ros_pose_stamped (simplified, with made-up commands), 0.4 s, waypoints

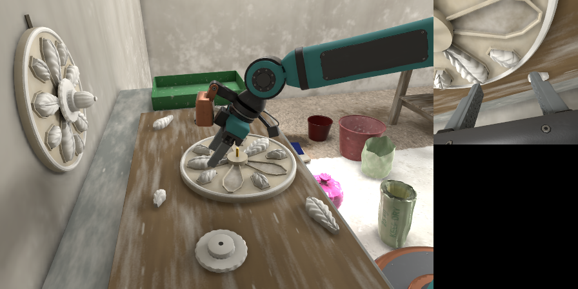R 733 -130 100, 54 0 -84, 0 100 0, 66. Camera 700 495 488, 3 -86 -50, -100 -2 -4
pose: {position: {x: 0.7328, y: -0.1296, z: 0.0996}, orientation: {x: 0.002, y: 0.959, z: 0.001, w: 0.282}}
gripper: {position: 0.0655}

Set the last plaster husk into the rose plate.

pose: {position: {x: 0.8650, y: -0.0592, z: 0.0615}, orientation: {x: 0.056, y: 0.957, z: -0.017, w: 0.283}}
